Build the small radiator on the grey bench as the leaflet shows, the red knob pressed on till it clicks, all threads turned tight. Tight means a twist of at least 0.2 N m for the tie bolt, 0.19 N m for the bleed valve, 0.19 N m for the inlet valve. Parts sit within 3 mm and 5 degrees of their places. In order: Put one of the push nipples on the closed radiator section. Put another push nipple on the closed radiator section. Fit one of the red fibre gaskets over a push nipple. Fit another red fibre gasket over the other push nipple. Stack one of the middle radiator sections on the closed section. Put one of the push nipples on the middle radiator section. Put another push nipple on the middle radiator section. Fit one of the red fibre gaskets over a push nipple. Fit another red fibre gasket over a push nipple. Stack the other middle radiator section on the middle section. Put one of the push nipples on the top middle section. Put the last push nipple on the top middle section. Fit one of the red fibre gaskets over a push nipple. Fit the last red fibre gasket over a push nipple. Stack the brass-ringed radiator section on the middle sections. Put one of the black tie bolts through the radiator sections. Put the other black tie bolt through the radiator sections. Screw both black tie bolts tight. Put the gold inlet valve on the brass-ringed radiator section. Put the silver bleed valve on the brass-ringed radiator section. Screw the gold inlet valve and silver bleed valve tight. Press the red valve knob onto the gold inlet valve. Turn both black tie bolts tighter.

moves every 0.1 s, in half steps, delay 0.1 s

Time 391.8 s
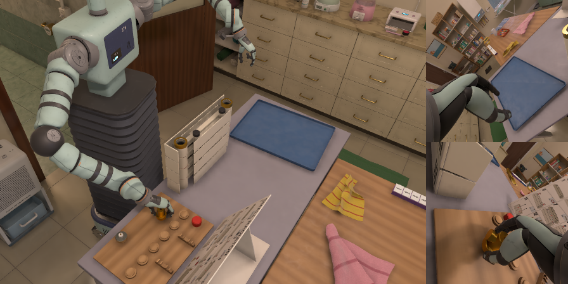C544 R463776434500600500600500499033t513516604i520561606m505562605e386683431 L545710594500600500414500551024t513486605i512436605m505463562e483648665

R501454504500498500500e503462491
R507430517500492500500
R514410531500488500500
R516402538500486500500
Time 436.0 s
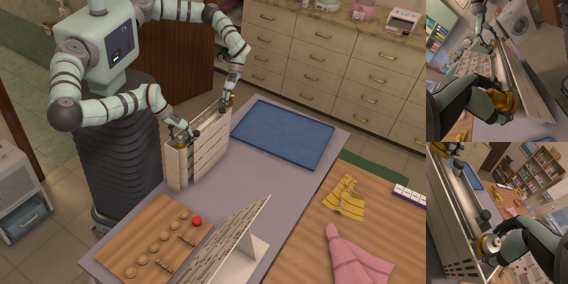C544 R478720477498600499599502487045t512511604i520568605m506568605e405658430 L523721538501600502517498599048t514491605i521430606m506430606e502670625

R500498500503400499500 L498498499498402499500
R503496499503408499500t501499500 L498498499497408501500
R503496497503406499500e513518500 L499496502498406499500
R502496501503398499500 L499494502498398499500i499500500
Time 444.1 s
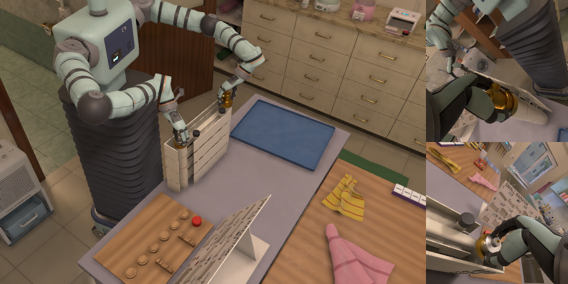C544 R478721476500600500556500417035t510515604i520562605m506562605e423656437 L522721537500600500586500551035t514484604i520436605m505438605e502673606

R501496504
hold
hold
Rt506508499i499496499
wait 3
Lt497494499i500504500m501504499
hold
hold
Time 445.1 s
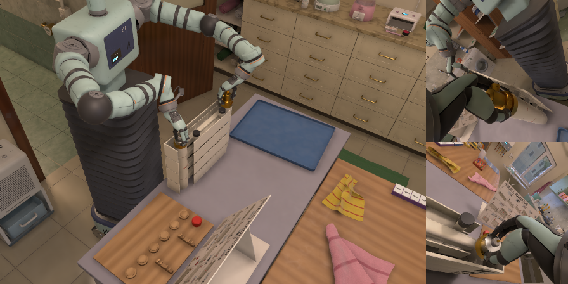C544 R478721476500600500556500417035t511515605i520562605m506562605e424656438 L522721537500600500586500551035t513484604i520436605m505438605e502673606

R502496507500502500500t504507499i499497500m499498500
R503496510500504500500t500503500i500499500m500499500
R504496508500500500500t498499500i500501500m501500500
R502496507500488500500t498498500m501501500
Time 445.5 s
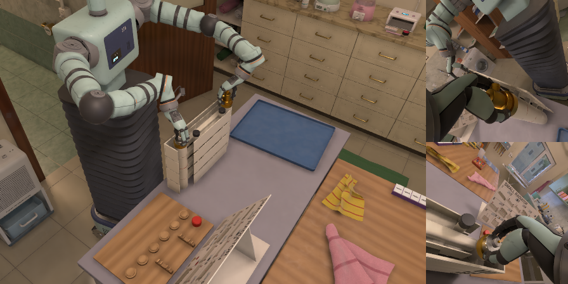C544 R479721477500600500554500416035t513515605i520562605m505563606e425656438 L522721537500600500586500551035t513484604i520436605m505438605e502673606

R500498506500452500500t499498500i500502500m500501500
R496498505499418502500t499497500i500503500m500502500
R495496502500404500500t500495500i500505500m500505500
R497496501501406498500i500505500
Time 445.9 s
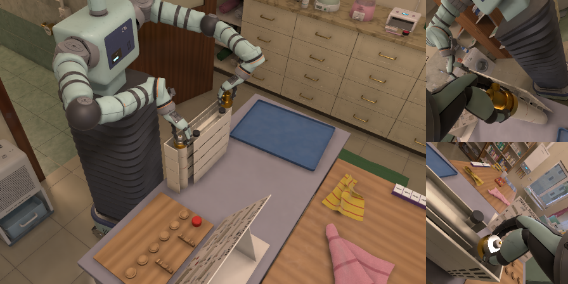C544 R479721477499600500585501447040t511512605i520565605m506565606e416659434 L522721537500600500586500551035t512484604i520436605m505438605e502673606

R499496502501440498500t501498500
hold
R501496504
Rt501500500
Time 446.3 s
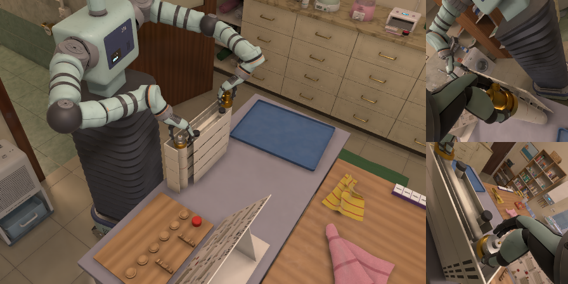C544 R479721477500600500598500480047t512509605i520569605m506569606e405658430 L522721537500600500586500552035t512484604i520436605m505438605e502673606

hold
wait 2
R498498506
hold
hold
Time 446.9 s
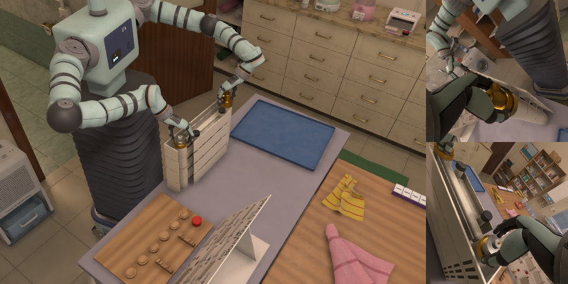C544 R479721477500600500598500480047t513509605i520569605m506569606e405658430 L522721537500600500586500552035t512484604i520436605m505438605e502673606

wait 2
R497496501t500503500i500497500m500497500
Rt500508500i500492500m500491500
R497496503500498500500t500502500i500497500m500496500
Rt500507499i500497500m499497499
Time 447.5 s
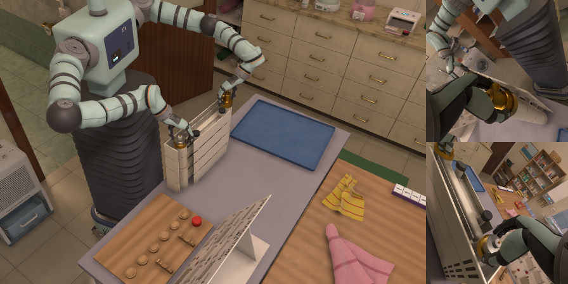C544 R479721477500600500598500480042t513512605i520566605m506566606e405658430 L522721537500600500586500552035t512484604i520436605m505438605e502673606

Rt501513497i500495499m499494498
Rt502521495i499490498m499490497
R501498504498504499500
R501496504498526499500t501519495i499490498m500489497e525500507
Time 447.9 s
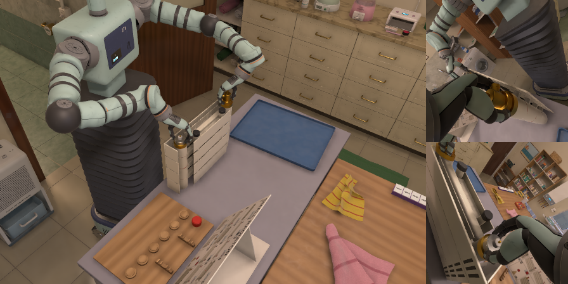C544 R478721477500600500598500481033t513517604i520562605m505564605e404658430 L522721537500600500586500552035t512484604i520436605m505438605e502673606

R501496503500550500500
R501496503500560500500
R499496502500560500500t505520495i499492499
R499496502498560499500
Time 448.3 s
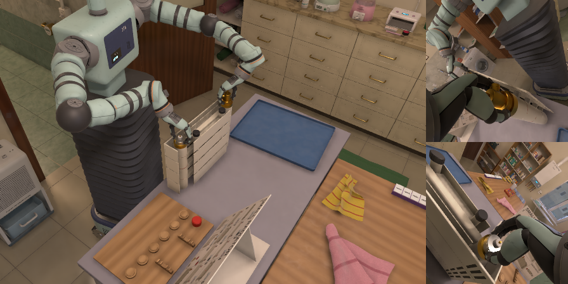C544 R479721477500600500587500451033t509517604i520561605m506563605e412659432 L522721537500600500586500552035t512484604i520436605m505438605e502673606

R499496502498556499500t509520496
R499496502500536500500
Rt512520495m499489497
hold
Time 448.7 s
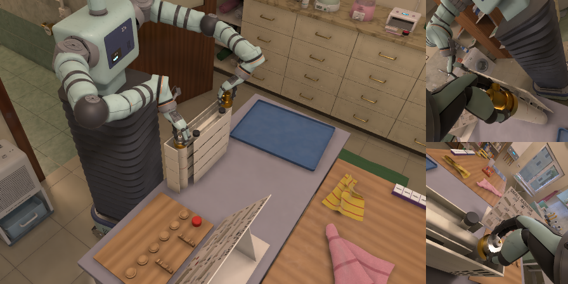C544 R479721477500600500564500423032t506517604i521561605m506564605e421659436 L522721537500600500586500552035t512484604i520436605m505438605e502673606

hold
Rt513520495i497491498
hold
Rt514520495
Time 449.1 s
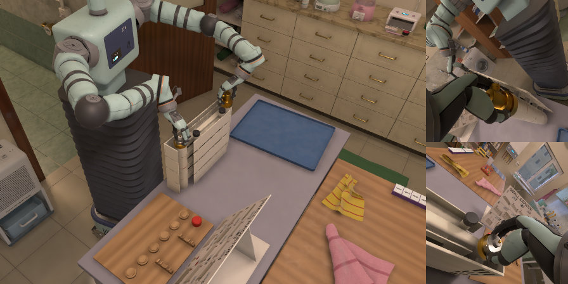C544 R479721477500600500564500423032t507517604i521561605m506564605e421658436 L522721537500600500586500552035t512484604i520436605m505438605e502673606

hold
Rt511515497i498493499m499491498
Rt503505499i499498499m500497499
Rt499500500i500501500m500501500
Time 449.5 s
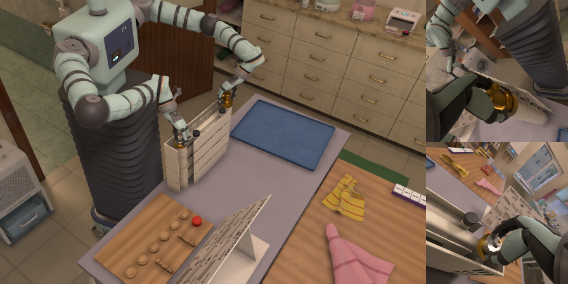C544 R479721477500600500564500423033t509517604i521561605m505563605e421658436 L522721537500600500586500552035t512484604i520436605m505438605e502673606

Rt499499500i500501500m500501500
Rt499499500i500502500m500502500
Rt500498500i500502500m500502500
Rt501494500i500506500m500506500
Rt503494500i499506500
Rt504496500m500502500
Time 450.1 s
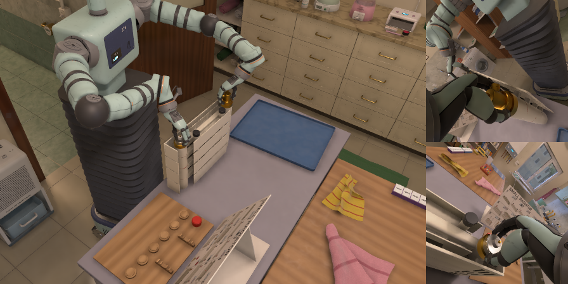C544 R479721477500600500563500422043t508512604i521566605m505568605e422658436 L522721537500600500586500552035t512484604i520436605m505438605e502673606

Ri499502500
Rt502500500
hold
Rt501500500
hold
Lt500494500i499505499
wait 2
R499498504498492499500
